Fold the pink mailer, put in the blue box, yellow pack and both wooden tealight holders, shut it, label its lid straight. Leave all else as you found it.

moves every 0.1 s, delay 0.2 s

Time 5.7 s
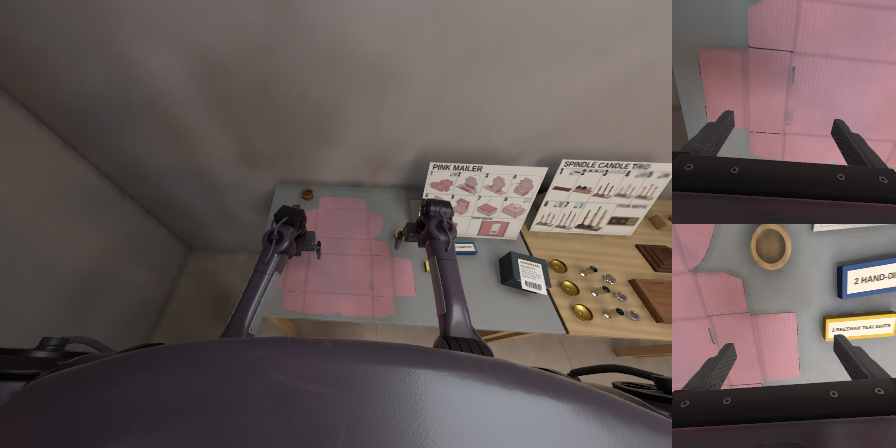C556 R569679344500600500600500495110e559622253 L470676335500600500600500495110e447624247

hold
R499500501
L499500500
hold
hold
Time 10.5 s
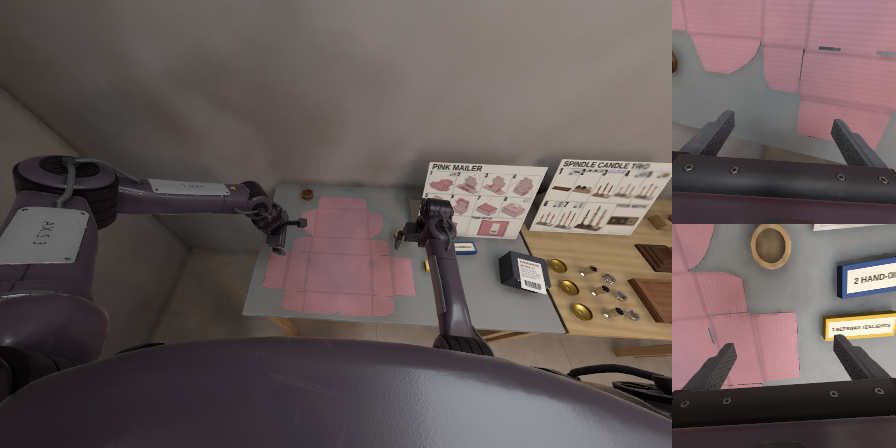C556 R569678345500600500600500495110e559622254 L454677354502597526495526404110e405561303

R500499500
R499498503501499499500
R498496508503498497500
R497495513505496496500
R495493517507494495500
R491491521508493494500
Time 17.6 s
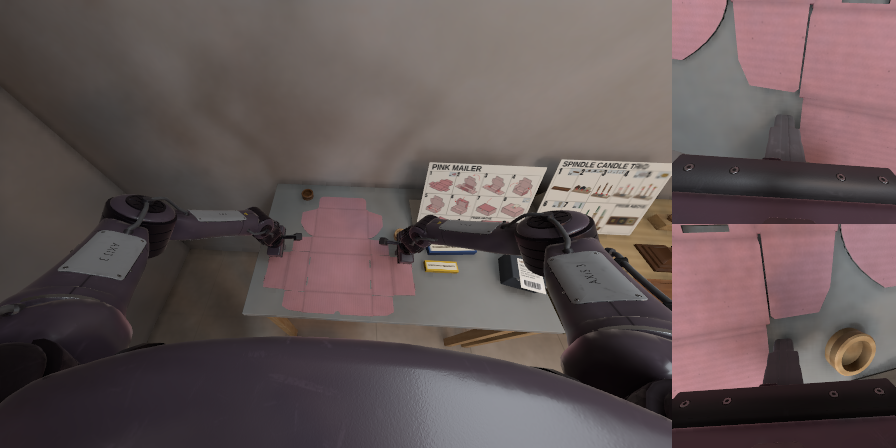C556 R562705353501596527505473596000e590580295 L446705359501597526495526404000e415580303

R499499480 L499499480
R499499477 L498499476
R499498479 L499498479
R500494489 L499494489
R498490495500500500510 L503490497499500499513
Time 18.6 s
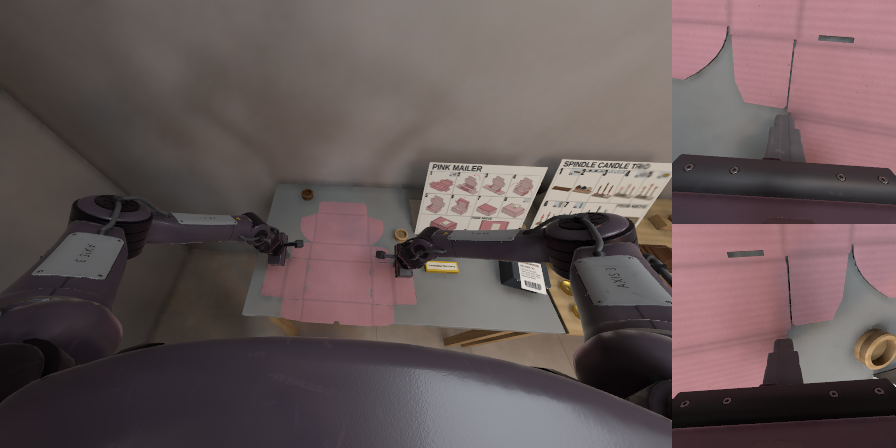C556 R555701336501596527505473596000e598576290 L454702347511597520496521402000e408577299

R467494461502500500518 L544494484491502484529
R467494461502500500500e490511502 L543495485491502484500
R468494461502500500510e488511503 L541497485491502485500
R468493461502500500500e486515501 L535506489495502490500
R467494461502500500503e483519499 L527514495
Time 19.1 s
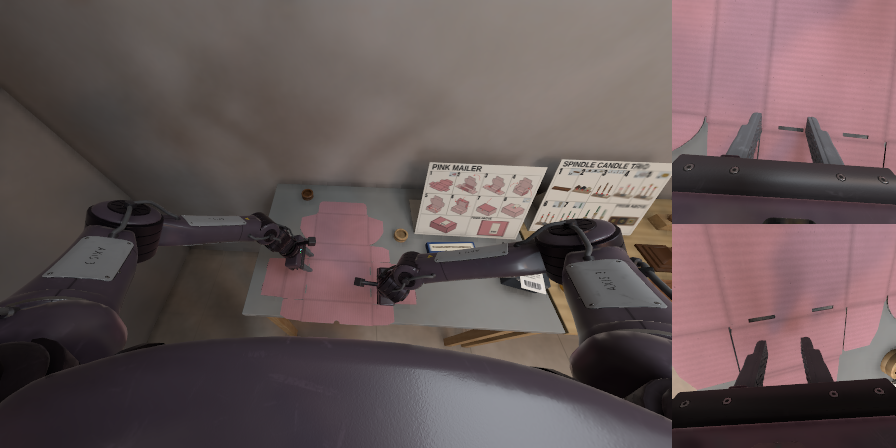C556 R537697314502595531505469595037e596580291 L479699338542591502496504400049e411581300

R464499465e477524498 L515514497
R461505470501500500500e471528496 L504509498
R460510476e467528494 L499507499
R463515481e466525494 L498508499
R477522491 L498509499
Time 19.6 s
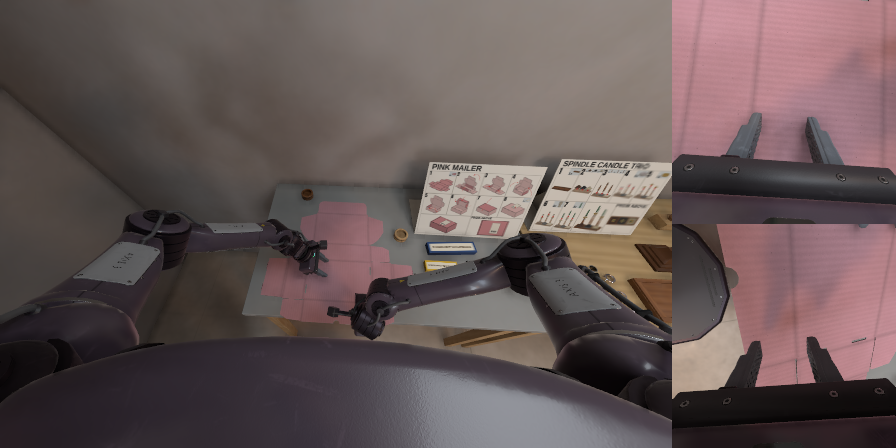C556 R520696297501594534505466594050e584592290 L490704336550587497494500400049e419587300

R492526499
R500517501
hold
R501500500
hold
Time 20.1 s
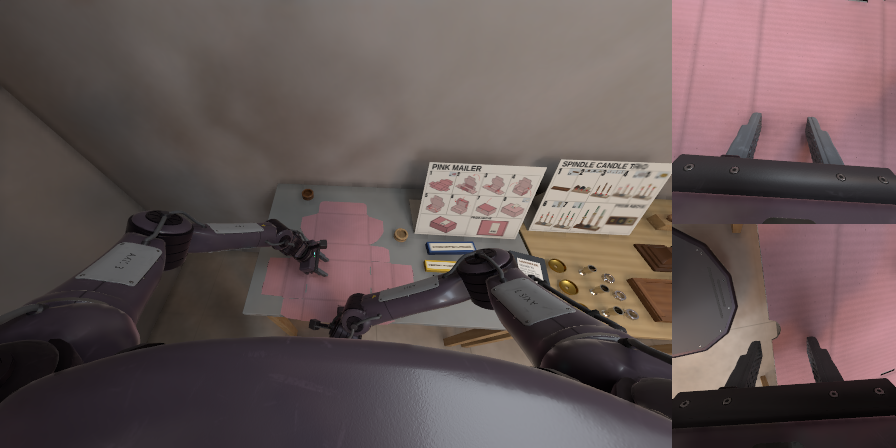C556 R507707291502594534505466594050e572600289 L491704337551586497494500400049e420588301

hold
hold
R501500501
hold
hold
R501500500
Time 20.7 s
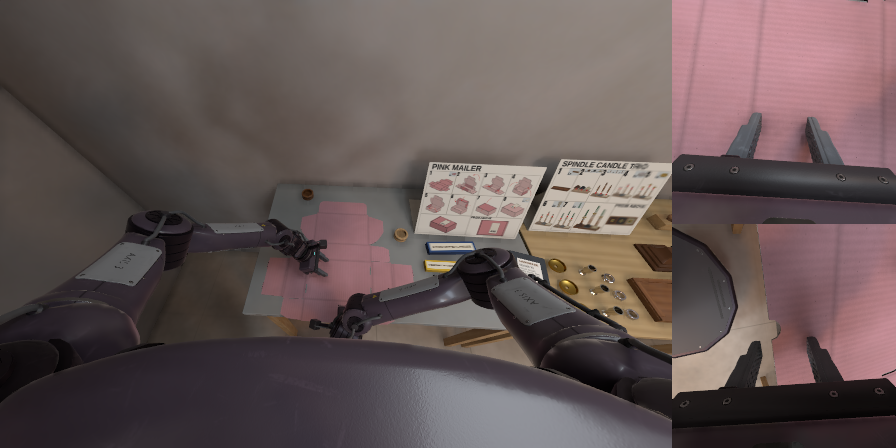C556 R507707291502594534505466594050e572600289 L491704337551586497494500400049e420588301

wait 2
R501497506500501500500
R501494511
R501491510
R501488506
R501484506
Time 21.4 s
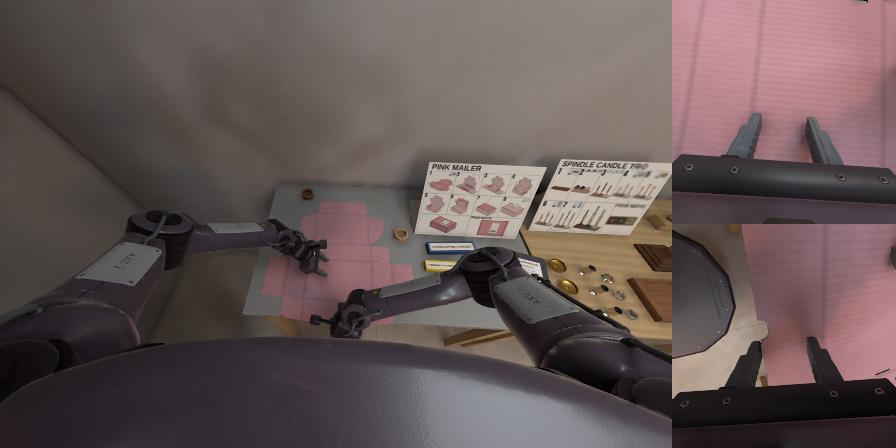C556 R507706294502594534506466594050e573599289 L491704337551586497494500400049e420588302

R501480508e506494503
R501476512
R500474517
R500475524
R501478531
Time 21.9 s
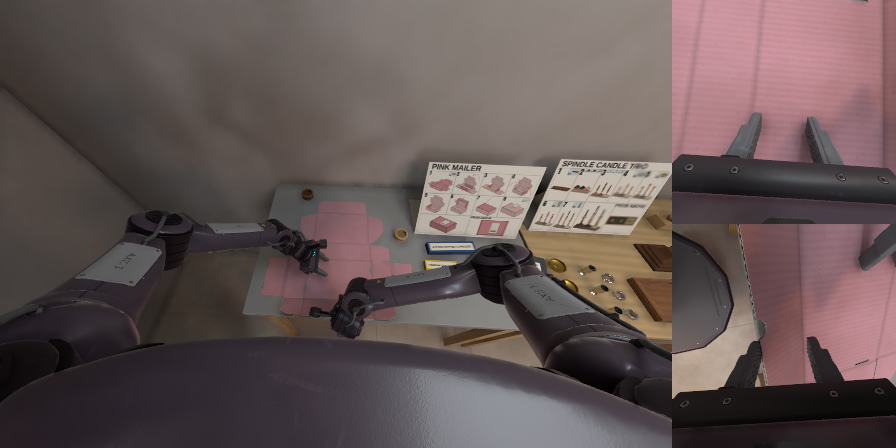C556 R508695297502594533505467594051e577597290 L491704337551586498495500400049e420588301

R502485537
R502494540e499487510
R503504539e496489510
R503512535e494494507
R502517526e493499504
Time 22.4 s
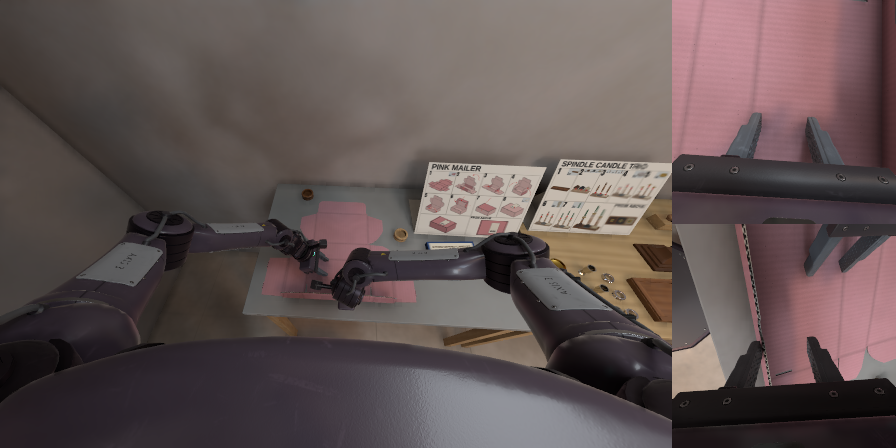C556 R509688315502594533505467594050e579592293 L491704337551586498495500400049e420588302

R502518517e492502502
R502515510e493502501
R502512506
R502511504
hold
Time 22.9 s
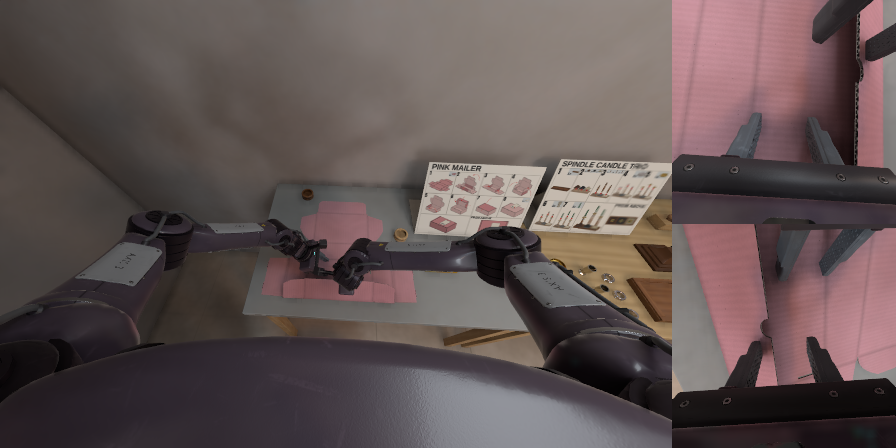C556 R509694325502594533505467594050e576591296 L491704337551586498495500400049e420588302

hold
hold
hold
hold
hold
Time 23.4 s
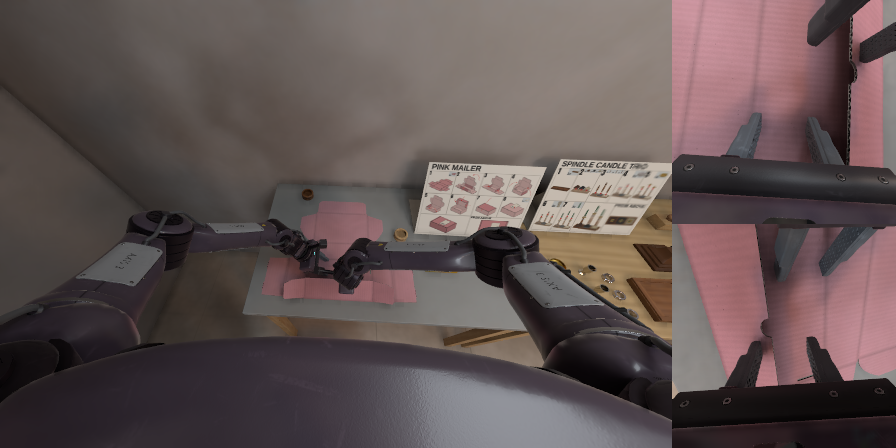C556 R509694326502594533505467594050e575591296 L491704338551586498495500400049e421588302

hold
hold
hold
hold
hold
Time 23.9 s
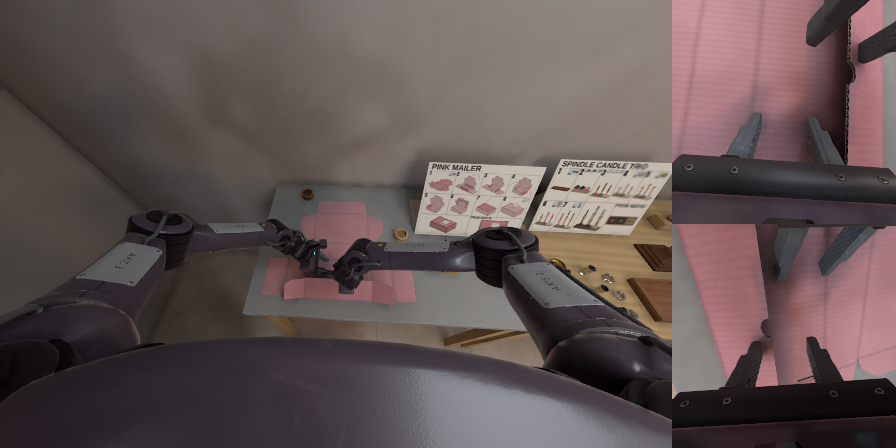C556 R509695326502594534505466594049e575591295 L491704337551586497495500400049e420588302

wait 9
R501504499
R501496493
R500487485
R500483476
R500481469501500500460
R503479466501501500460
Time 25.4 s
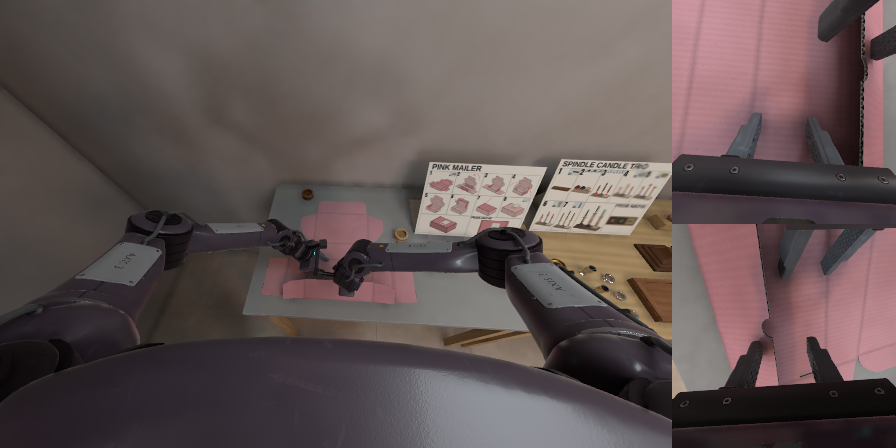C556 R509692322502594534505466594050e577591294 L491704337551586497495500400049e420588301

R507478468500504501460e512502493
R514485473500509503500
R520495476500513505463
R523501477500515505500
R524502478500516505500
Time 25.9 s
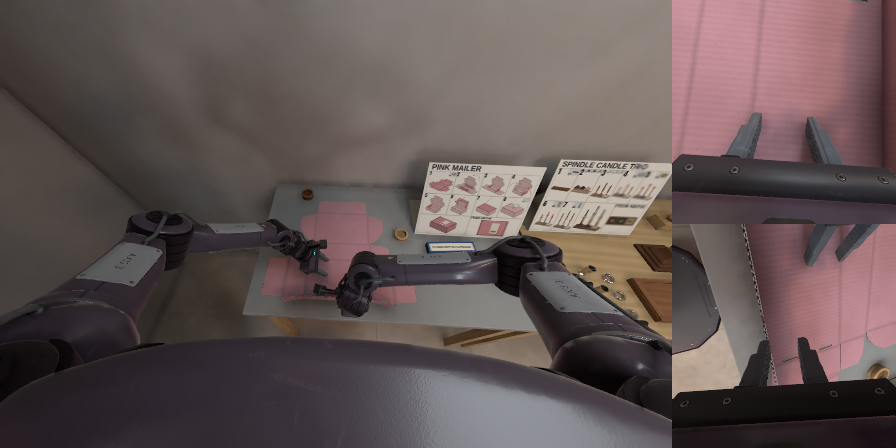C556 R511682307502594535510465593030e585593290 L491704337551586497495500400049e420588301

R523501479500516506500
R523502479500515506500
R521507482501515506500
R519514487503515506500e514485500
R517523493504514505500e502487510
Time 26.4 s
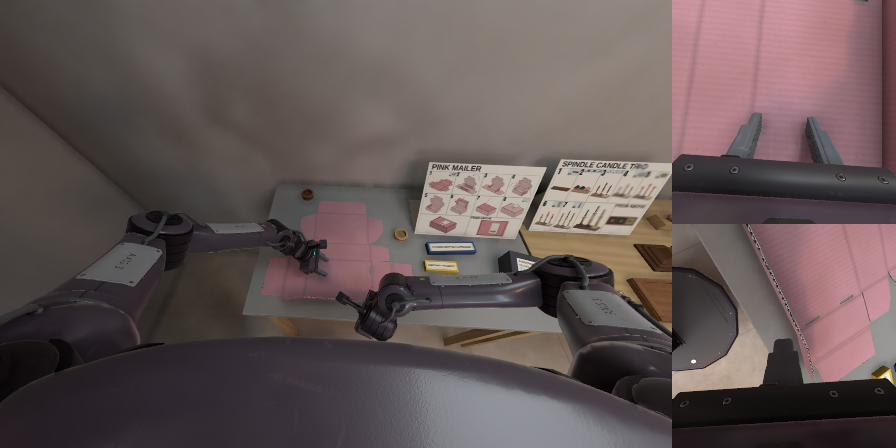C556 R525682293502594534543468585000e599592281 L491704337551586497495500400049e420588301

R516531499505513505500
R514537504504509504500
R511537507502504502500
R506523505
R502507501
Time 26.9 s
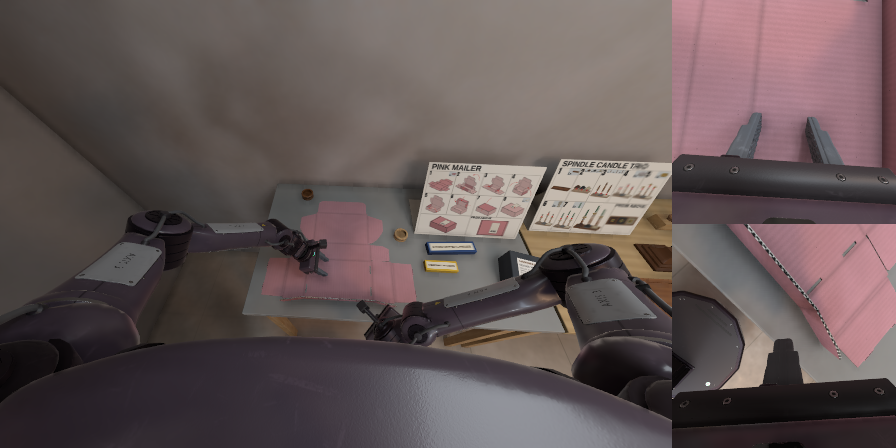C556 R535696290503592540565468569000e599587284 L491704337551586497495500400049e420588301

hold
hold
hold
R499500500
R502500502500503501500e505502494
R508500505500507503500e513502487
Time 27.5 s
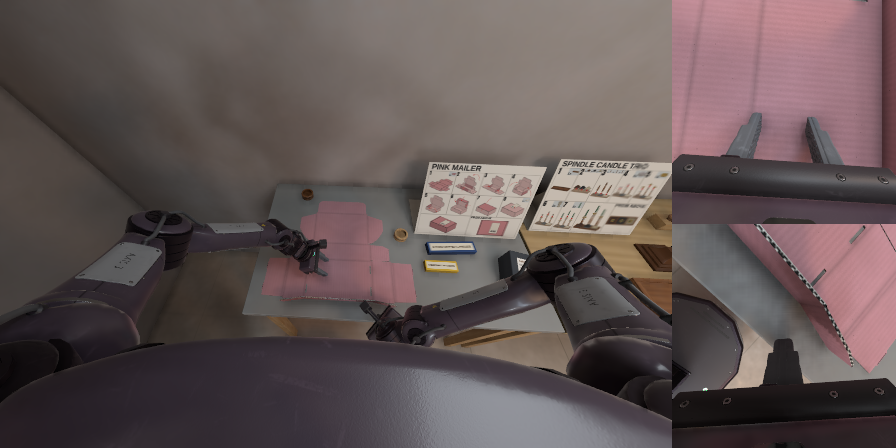C556 R536702292502591541566468568000e597589285 L491704337551586497495500400049e420588301

R512501507500508504500e517501483
R513501509501509504500e517501482
R512500510501509504500e514500484
R509500511500509504500e510499490
R507500513500509504500
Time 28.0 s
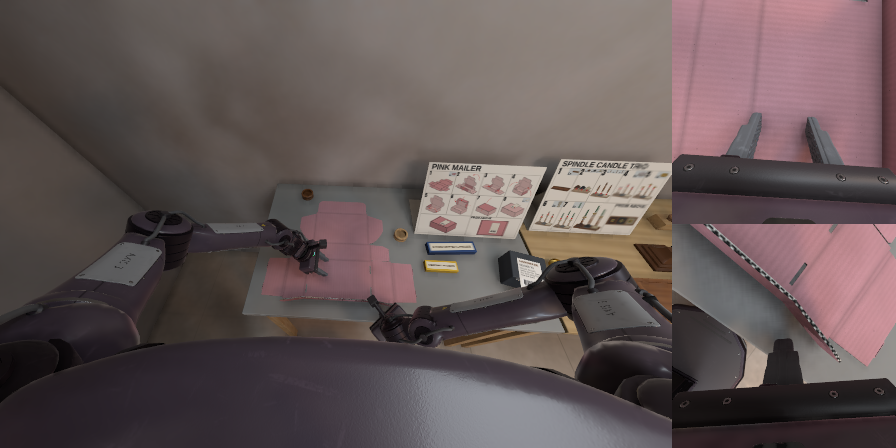C556 R540702295502591541576472559000e604589278 L491704337551586497495500400049e420588301

R507500513501509504500
R506500516501511505500
R504500521500513506500
R500500524497514506500
R495500524493513506500
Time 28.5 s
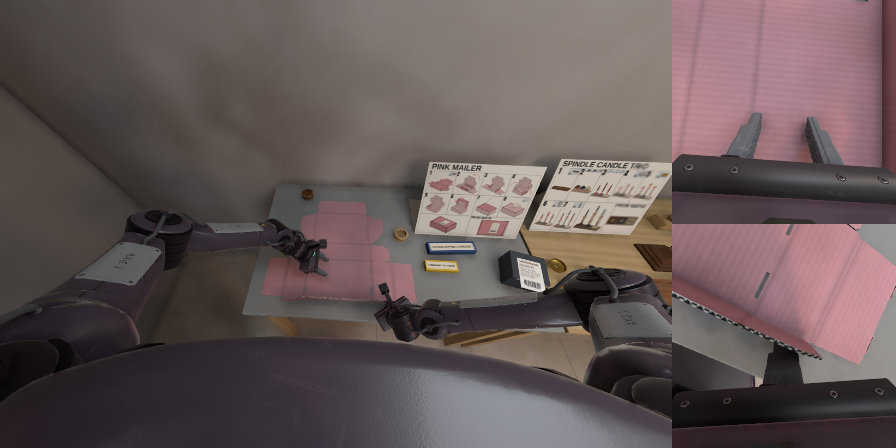C556 R545702302502591541587478544000e608589274 L491704337551586497495500400049e420588301

R492499519491511505500
R493499513491508503500 L498509498500500501500
R492499510491505502500
R492500508491505501500e486505511
R492500507491505501500
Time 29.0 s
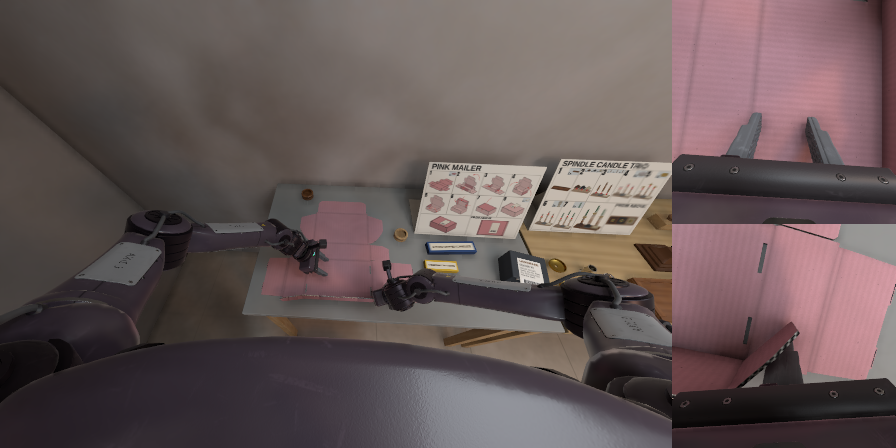C556 R543702313501596529596491525000e605593273 L491704337551586497495500400049e420588301

R491499506491504501500
R490500505492504501500
R490500505492505501500
R490499504491505501500
R490499503491504501500
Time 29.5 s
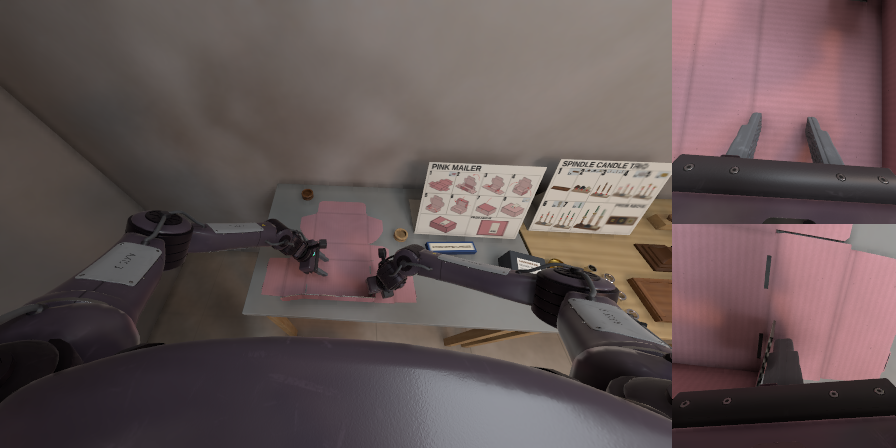C556 R539702317501599513598497517000e598596278 L491704337551586497495500400049e420588301

R490500502491504501500
R490500502491504500500
R487500501490505500500
R483500499486506500500e465499519
R481500495487506500500e465498518
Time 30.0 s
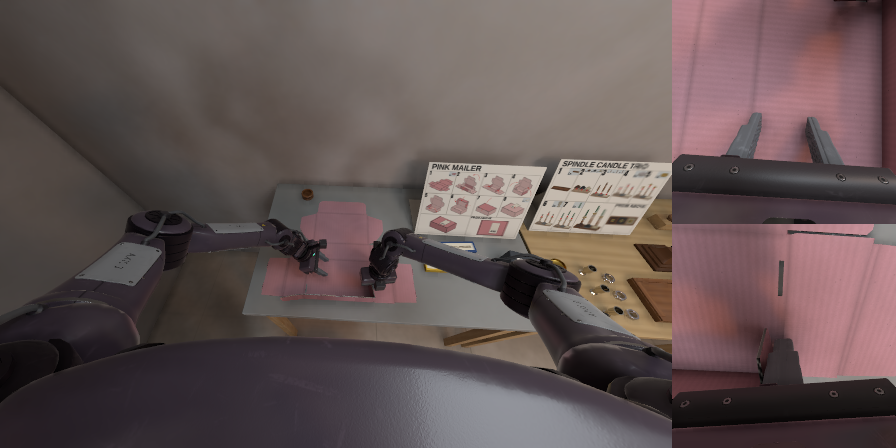C556 R533702318500600495600500508000e588598283 L491704337551586497495500400049e420588301

R480499493494506499500
R482500488498506499500
R484499485500504499500
R490500487500502499500
R496500494
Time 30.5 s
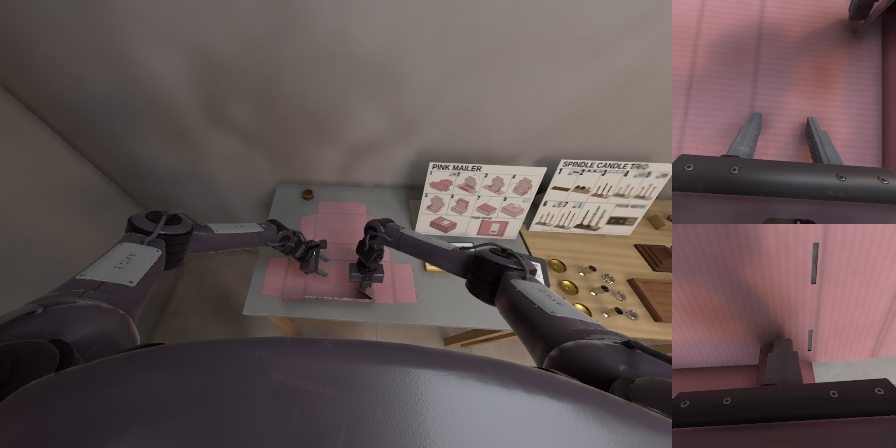C556 R524702315499598479600500497000e575600288 L491704337551586497495500400049e420588301

hold
hold
R508500506
R523500517
R537501516504500500530
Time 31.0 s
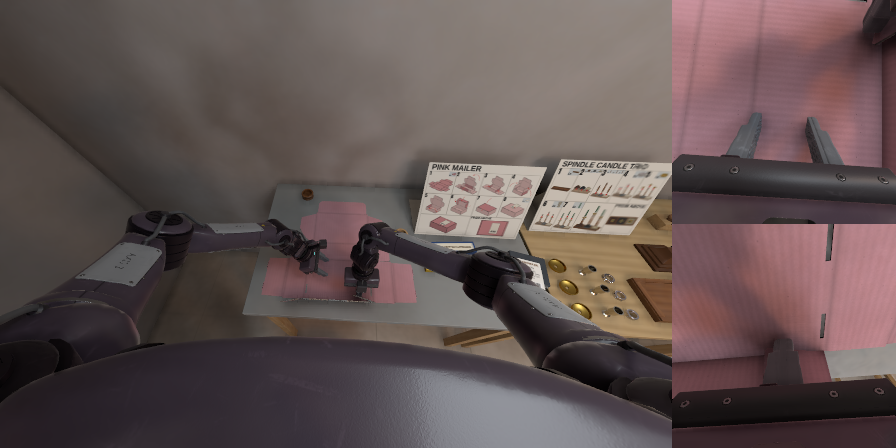C556 R521702312499598479600499495000e574601287 L491704337551586497495500400049e420588301

R544501502512500500500
R547500496513500501500
R548499504508501503500
R548500514505501505500e533485487
R547501517504500505500
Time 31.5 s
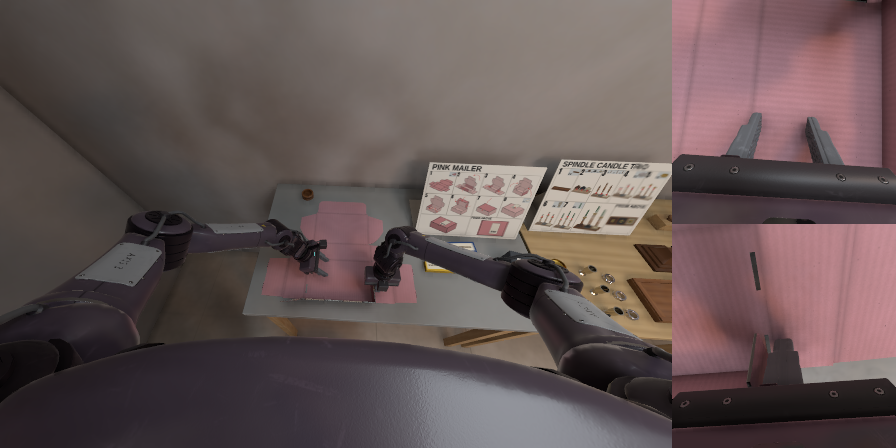C556 R540702316499600492600500495000e592597281 L491704337551586497495500400049e420588301

R548500517503500505500
R548501515503500505500
R536504511503500504500
R514508505
R497509502
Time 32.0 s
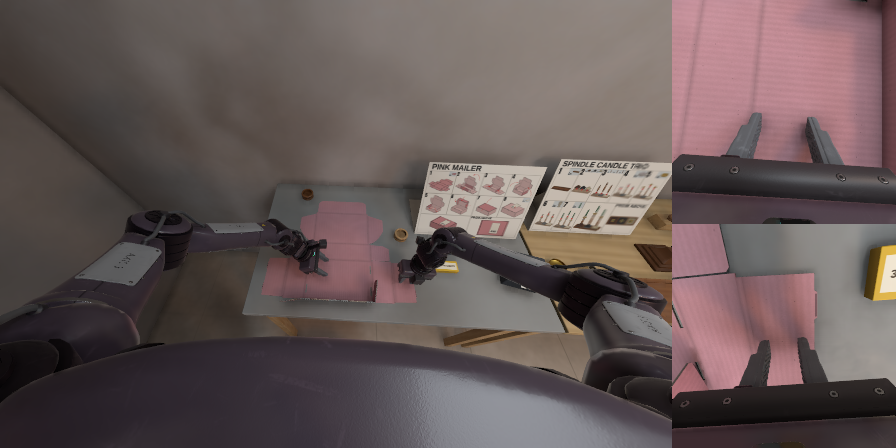C556 R567702324490599500599510495030e607590273 L491704337551586497495500400049e420588301

R491505501
R491502500
R491502500
R492499500
R491495500
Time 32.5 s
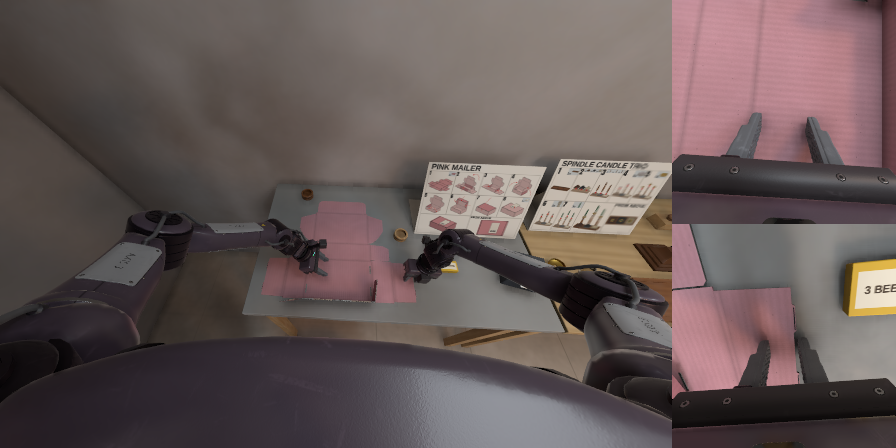C556 R569705326489599501599511495030e606591274 L491704337551586497495500400049e420588301

R491490500
R490485500
R488483500
R485482501
R482480501e502493504
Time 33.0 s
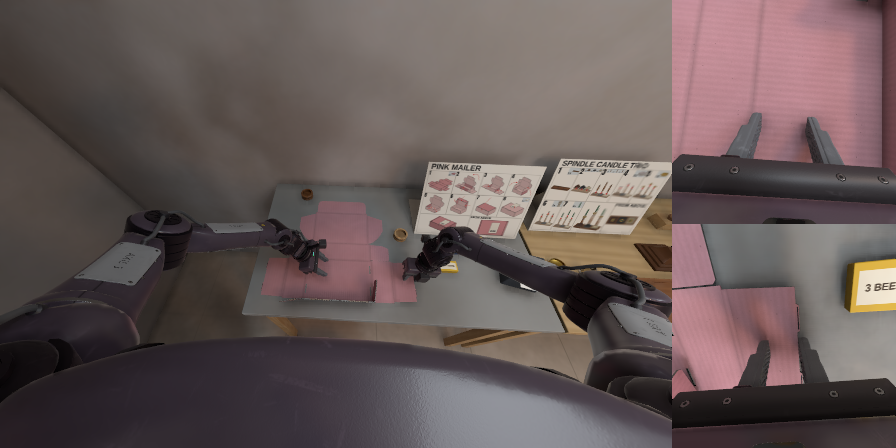C556 R568701326490599501599510494031e607590273 L490704337550586497495500400049e419588301

R477479501
R471480501
R466483502
R461489502
R460497502
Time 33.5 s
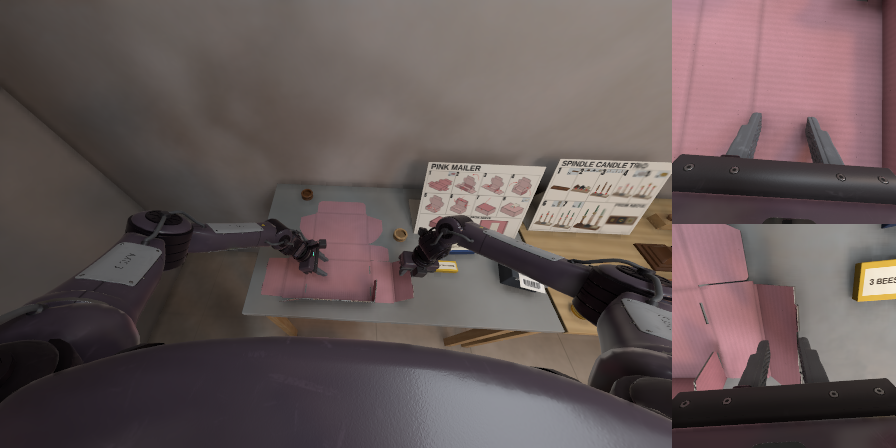C556 R561690326490600501599510494031e608586275 L490704337550586497495500400049e419588302

R461506502
R463515502
R469522502
R477526502e477512509
R485526501e481509507
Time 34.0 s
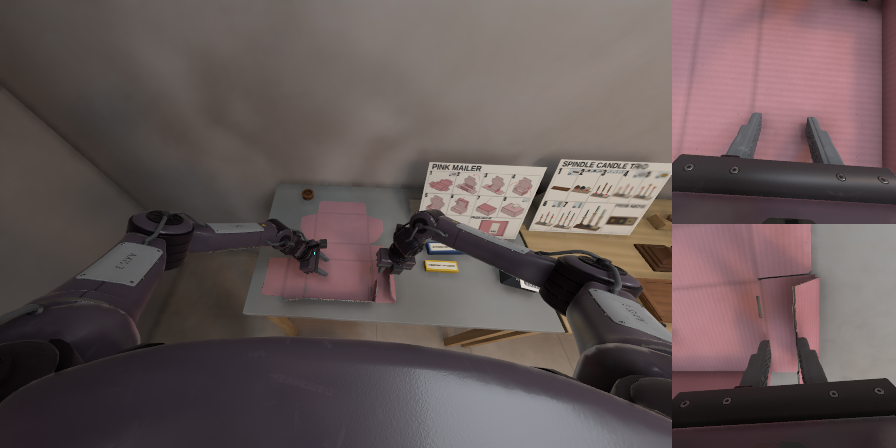C556 R544688327489599501599511495029e600591281 L491704337551586497495500400049e420588302

R491523500
R499506499
R510480498
R524467498
R536470498
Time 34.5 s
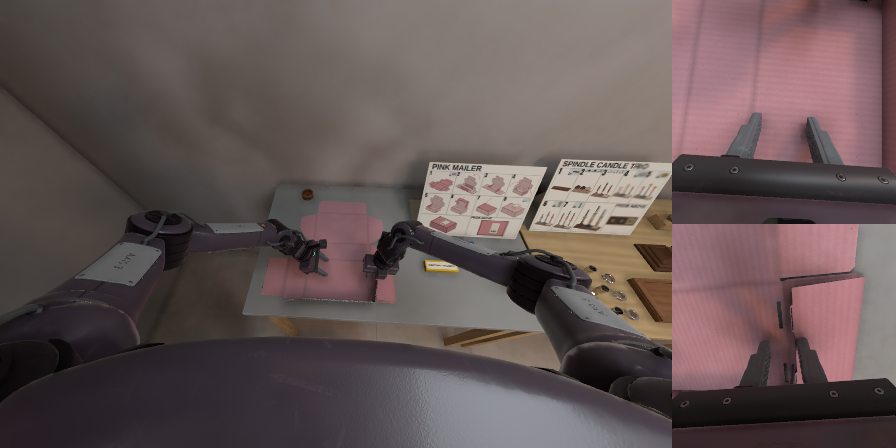C556 R534700328488599501599512495030e592595283 L491704337551586497495500400049e420588301

R532481499
R516492500
R503498500
hold
hold
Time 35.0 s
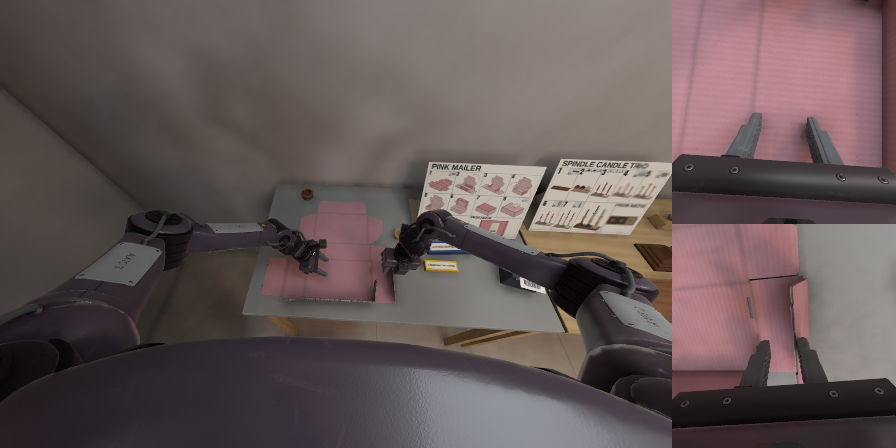C556 R547687327488599501599512495030e604589279 L490704337551586497495500400049e419588301

hold
R516500499
R530501499
R523501498
hold
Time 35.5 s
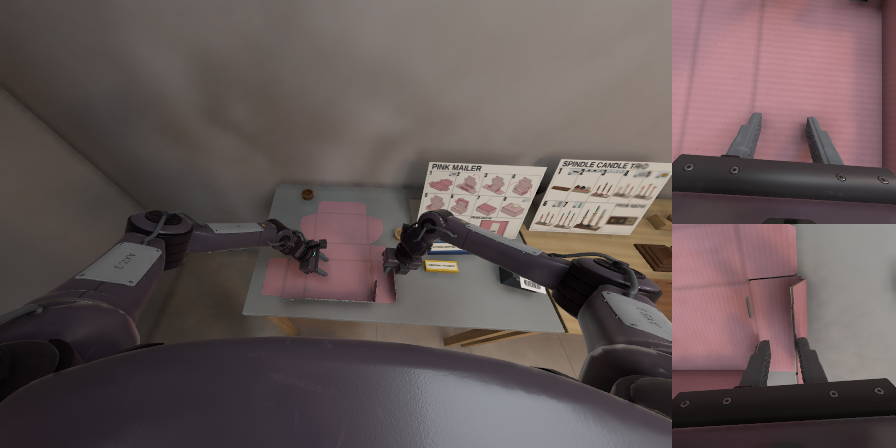C556 R550687327488599501599512495030e606588277 L491704337551586497495500400049e420588301

hold
hold
hold
hold
hold
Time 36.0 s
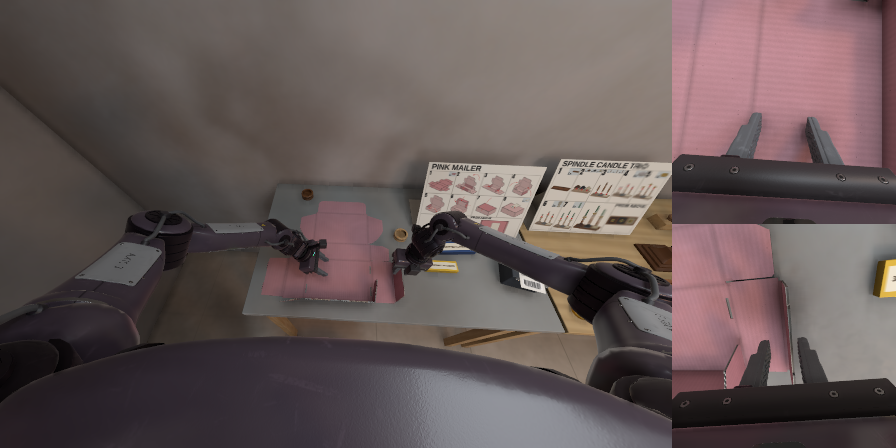C556 R556687326488599501599512495030e608587275 L491704337551586497495500400049e420588301

R499500501
hold
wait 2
R499502517
R498505535e478501524
R497505541
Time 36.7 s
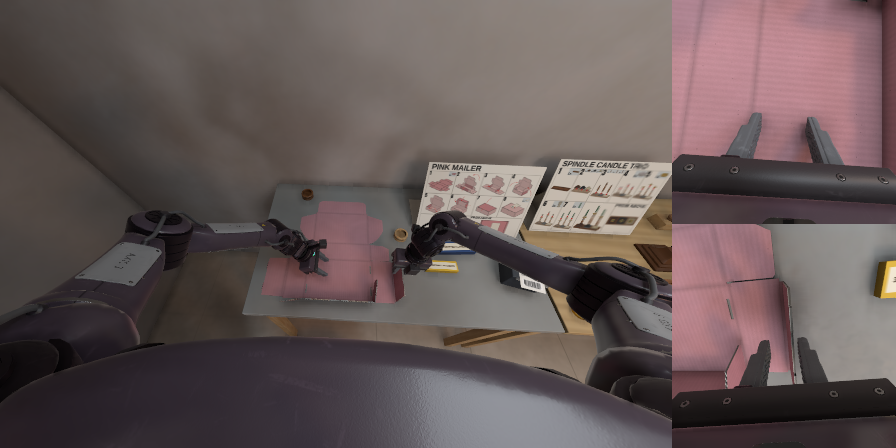C556 R556687327488599501599512495030e608587275 L491704337551586497495500400049e420588301

R496505540
R496510534500500500500
R496516527
R494526515500500500500
R492533505
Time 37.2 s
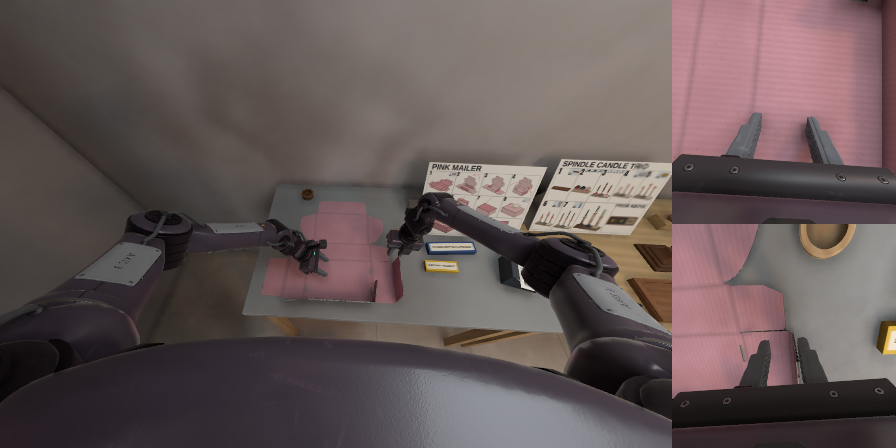C556 R554691347488599500599512495030e593588288 L491704337551586497495500400049e420588301

R493528500
R494517499
R493507499
R492502499
R492502500
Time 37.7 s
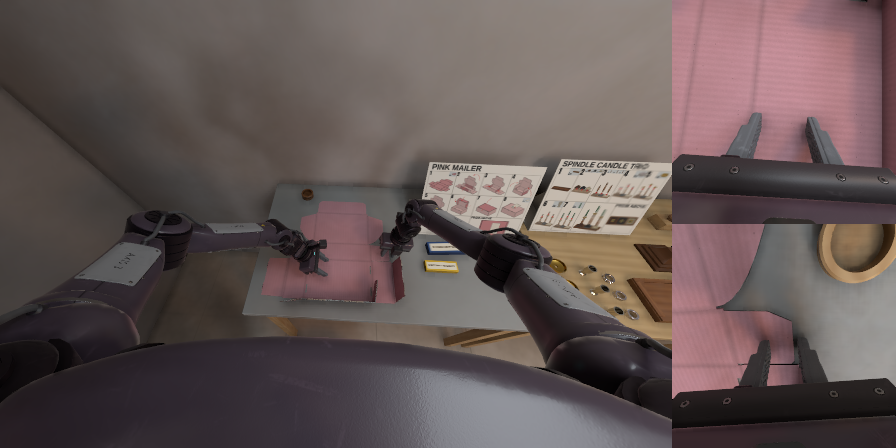C556 R551705351488599500599512495030e577593292 L491704337551586497495500400049e420588301

R491501500
R491498499
R492493499
R491487499
R489484499
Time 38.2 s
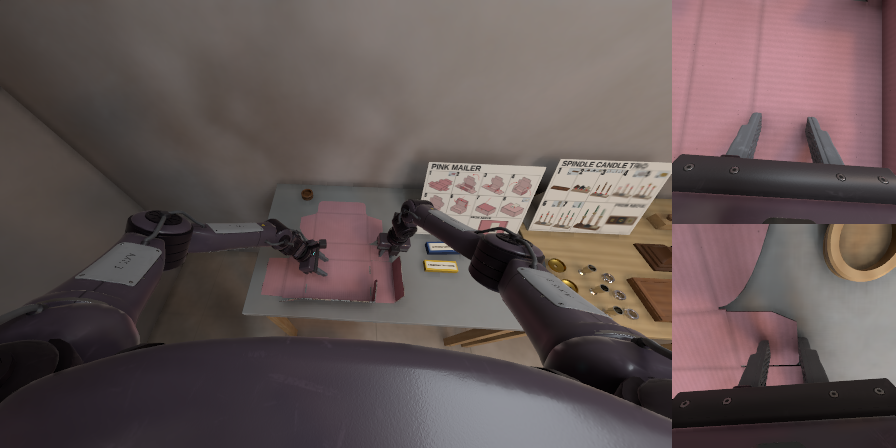C556 R549705351490599500599510494031e576594293 L490704337551586497495500400049e420588301

R487482500
R484481500
R479479500
R474479500e500493505
R469482501e494494507
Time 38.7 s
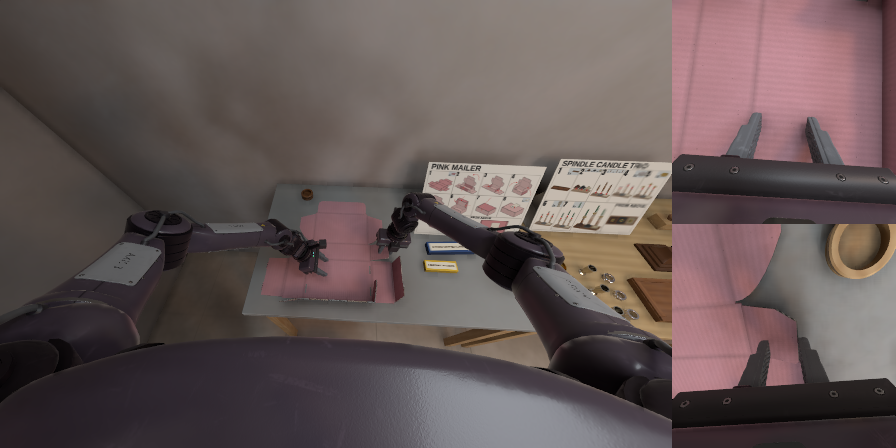C556 R547697351490599501599510494031e581591293 L490704337550586497495500400049e419588301

R465487501e488498507
R462494501e482501506
R463502501
R467510501
R471517501
